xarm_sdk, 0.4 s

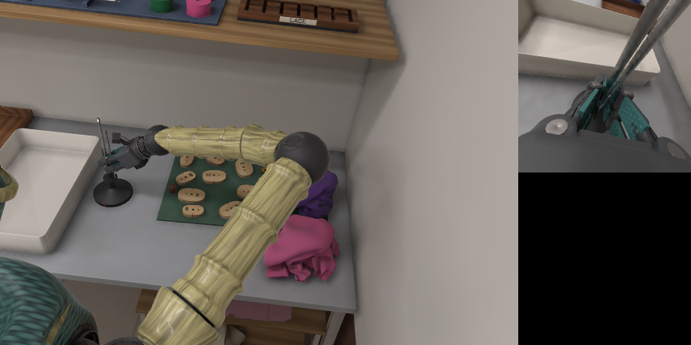R 747 126 132, 9 78 -62, 99 -12 -1, 8. Base. Camera -204 -416 1058, 74 6 -67, 15 -99 8
arm.set_servo_cartesian([746.7, 126.1, 131.5, -179.5, -51.8, 82.8])
arm.set_gripper_position(58)
base.move(0.0, 0.0, 0.0)

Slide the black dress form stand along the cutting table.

arm.set_servo_cartesian([735.7, 124.9, 141.7, -179.7, -51.9, 82.9])
arm.set_gripper_position(0)
base.move(0.1, 0.0, 0.0)
